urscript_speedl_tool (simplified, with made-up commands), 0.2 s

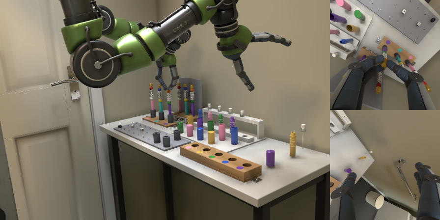R 267 116 927, 77 58 26, 61 -79 -5, 126, tips 0 -75 146, 12 74 147, -12 74 147. L -5 248 1437, 1 100 -1, -89 1 46, 3, tips 0 11 145, 12 -10 147, -12 -8 146. Base. Camera 416, -2 24 97, 100 7 0

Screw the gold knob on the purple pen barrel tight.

right: speedl(in_tool([0.000, 0.000, 0.000, 0.00, 0.00, 0.00]), a=5)
right: rq_move(0)
right: set_thumb([0.000, 0.000, 0.000])
right: set_index([0.000, 0.000, 0.000])
right: set_middle([0.000, 0.000, 0.000])
left: speedl(in_tool([-0.006, -0.002, 0.001, 0.01, -0.01, 1.91]), a=5)
left: rq_move(255)
left: set_thumb([0.000, 0.000, 0.000])
left: set_index([0.000, 0.000, 0.000])
left: set_middle([0.000, 0.010, -0.005])
set_base([0.000, 0.000, 0.00])
